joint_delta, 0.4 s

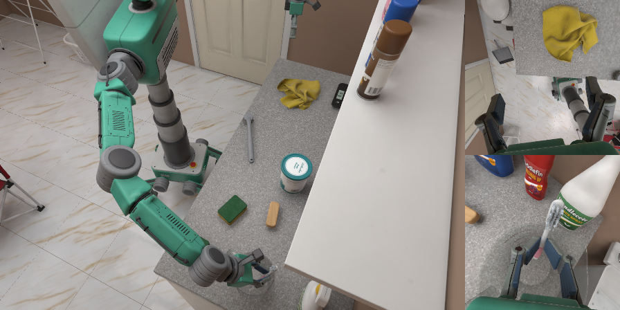R joints 104 72 48 48 -26 -46 -66, 574 -776 119, 66 17 -73, 26 -97 1, 9. L joints 139 -5 4 78 1 -61 6, 593 220 258, 0 0 -100, 0 -100 0, 116. Torso joints 415. Base. Camera 543 -991 1029, -11 56 -82, 99 16 -3

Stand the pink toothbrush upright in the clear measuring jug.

R495499500496502497499512 L500499500500500499500500 B500500500
